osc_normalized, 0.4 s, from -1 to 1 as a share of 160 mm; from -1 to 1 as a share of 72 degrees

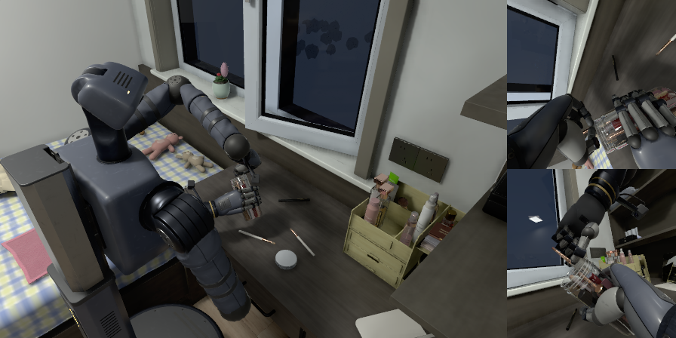R 445 -70 129, 94 -1 -35, 23 -73 65, 36, tips 15 21 125, 20 81 127, 4 63 125, -12 74 121, -28 82 109. L 445 -31 196, -2 55 -84, -99 13 11, 0, tips 18 -37 106, 19 -54 108, 7 -45 63, -10 -43 56, -22 -42 51. Base. Camera -226 -704 880, 60 55 -57, 68 -74 0

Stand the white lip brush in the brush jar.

[0.000, 0.000, 0.000, 0.000, 0.000, 0.000, 0.58, 0.000, 0.000, 0.000, 0.000, 0.000, 0.000, 0.000, 0.000, 0.000, -0.005, 0.048, 0.007, 0.000, 0.000, 0.000, 0.000, 0.000, 0.000, 0.000, 0.000, 0.000, 0.87, -0.001, 0.026, 0.001, -0.007, -0.060, 0.001, 0.000, 0.006, 0.032, 0.001, 0.014, 0.028, 0.004, 0.013, 0.012, 0.000, 0.000, 0.000]
